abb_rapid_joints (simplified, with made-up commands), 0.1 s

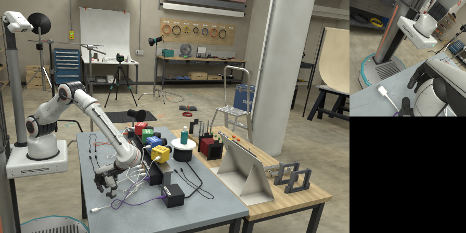R joints 54 44 83 -31 111 151, 347 -397 57, -1 1 -100, -47 88 1, 14, tips 24 41 155, 24 92 157, 9 62 106, -14 57 94, -31 55 84. Torso joints 509. Base. Camera 190 -1510 836, 38 87 -31, 92 -38 8
MoveAbsJ [53.7,43.6,82.6,-31.4,111.0,151.0], v10, fine, tool0;
g_MoveTo 14.4;
Set_thumb [24.3,41.4,154.8];
Set_index [24.3,92.2,156.9];
Set_middle [9.3,62.0,105.7];
Set_ring [-13.7,56.6,94.0];
Set_little [-30.6,55.2,84.4];
Set_torso [508.9];
Set_base [0.0,0.0,0.0];

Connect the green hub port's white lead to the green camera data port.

MoveAbsJ [57.7,44.9,81.3,-27.4,109.5,155.3], v200, fine, tool0;
g_MoveTo 14.2;
Set_thumb [24.2,41.5,154.8];
Set_index [24.3,92.0,157.0];
Set_middle [9.2,62.1,105.9];
Set_little [-30.3,55.1,84.4];
